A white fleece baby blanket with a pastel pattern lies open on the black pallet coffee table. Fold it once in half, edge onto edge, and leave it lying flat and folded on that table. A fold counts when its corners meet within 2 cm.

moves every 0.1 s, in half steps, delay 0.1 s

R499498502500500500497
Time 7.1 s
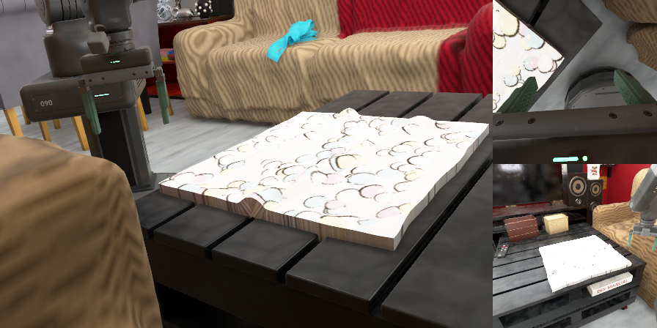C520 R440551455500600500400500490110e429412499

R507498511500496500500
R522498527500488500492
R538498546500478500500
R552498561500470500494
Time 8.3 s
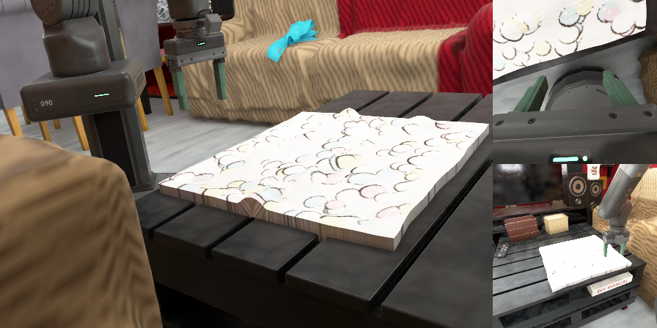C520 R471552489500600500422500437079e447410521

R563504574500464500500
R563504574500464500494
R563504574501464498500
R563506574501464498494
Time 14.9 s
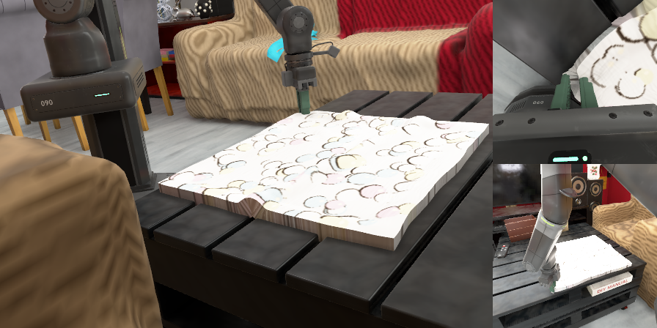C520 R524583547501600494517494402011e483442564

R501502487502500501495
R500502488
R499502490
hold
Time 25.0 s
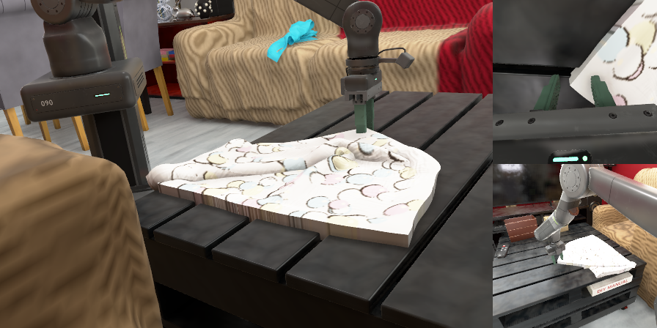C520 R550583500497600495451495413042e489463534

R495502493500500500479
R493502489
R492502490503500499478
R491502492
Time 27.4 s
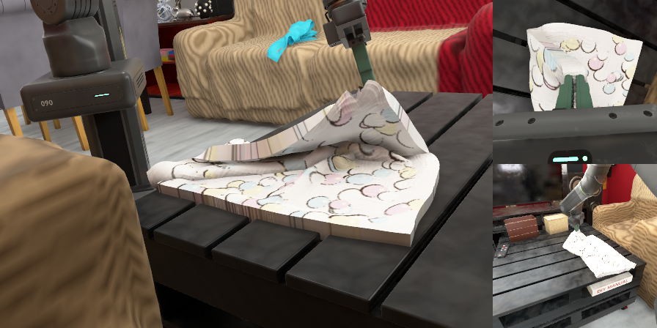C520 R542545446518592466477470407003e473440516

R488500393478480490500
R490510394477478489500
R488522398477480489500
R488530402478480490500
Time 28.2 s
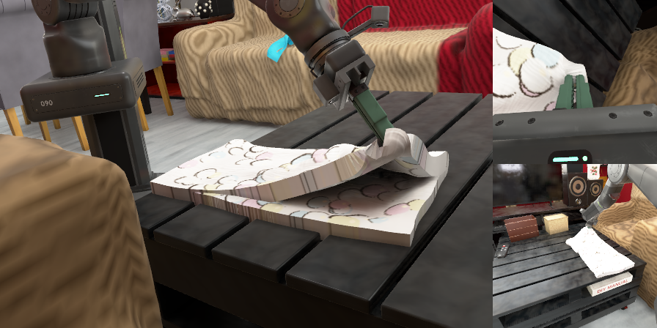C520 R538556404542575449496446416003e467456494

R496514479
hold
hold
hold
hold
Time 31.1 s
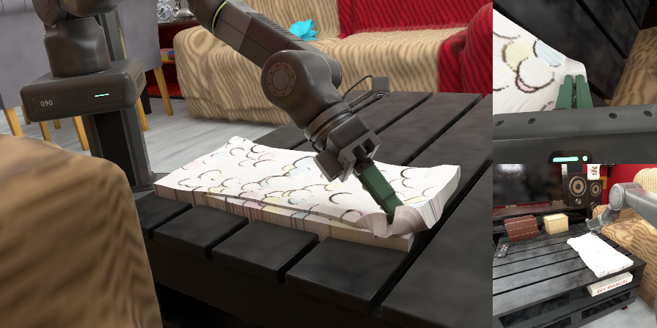C520 R536575389546572447497442419003e466481484

hold
R497498501500500500519
hold
hold
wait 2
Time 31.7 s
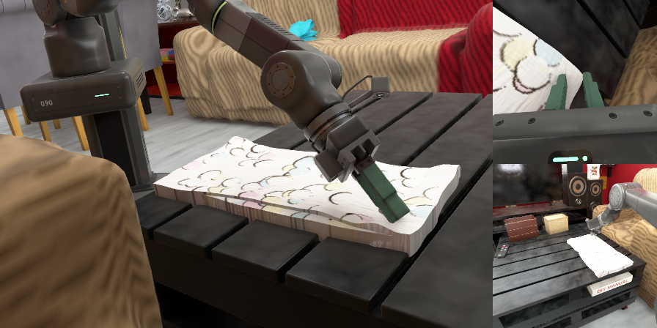C520 R536575389546572448497442418022e466481484

hold
R499492502500500500505
R499474502
R499452502500500500509
R497430505
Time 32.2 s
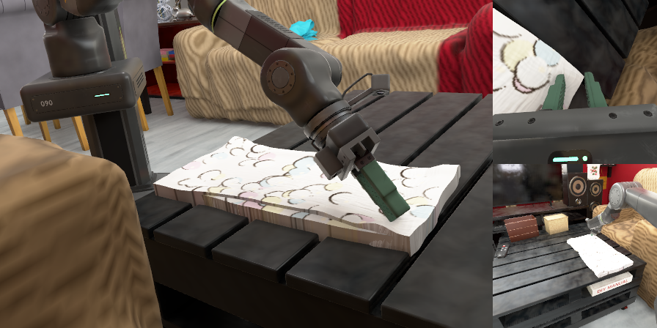C520 R536573389546572448497442418027e466480484

R493418508500500500510
R489412510
R487414514500500500509
R485418517
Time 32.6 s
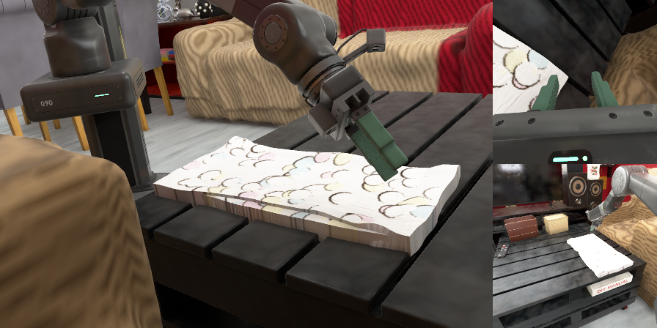C520 R535557391546572448497442419046e464465486

R483426520500500500505
R483442518
R487460514
R493482508
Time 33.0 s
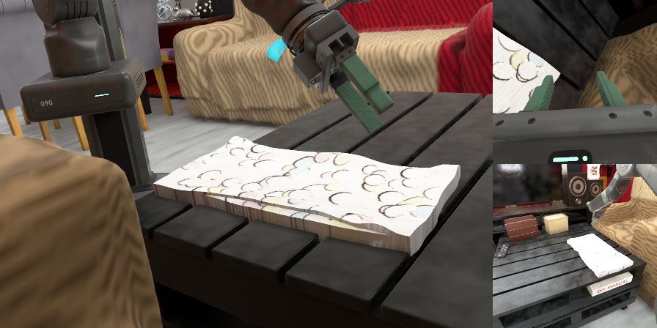C520 R532542394546572447497442419060e460451490

hold
hold
hold
hold
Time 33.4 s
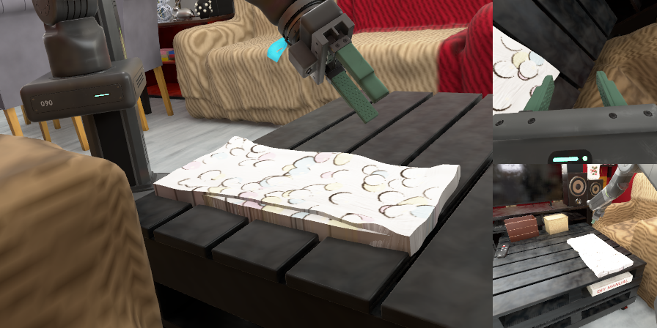C520 R531540395546572448497442418060e460448490

hold
hold
hold
hold
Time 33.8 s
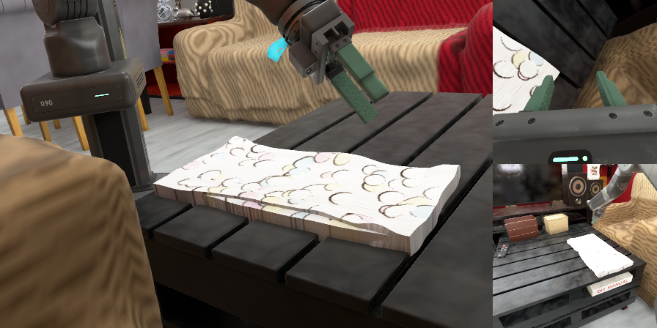C520 R531540395546572448497442418060e460448490

hold
hold
hold
hold
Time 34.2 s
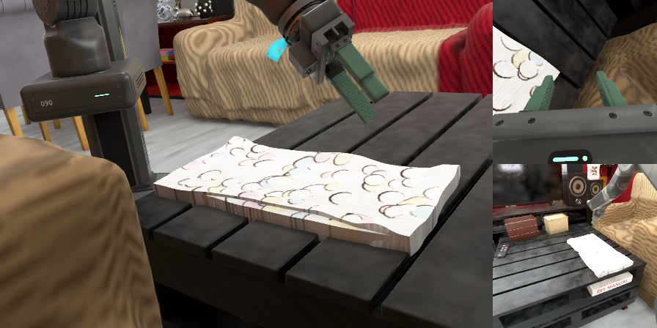C520 R531540395546572448497442418060e460448490

done
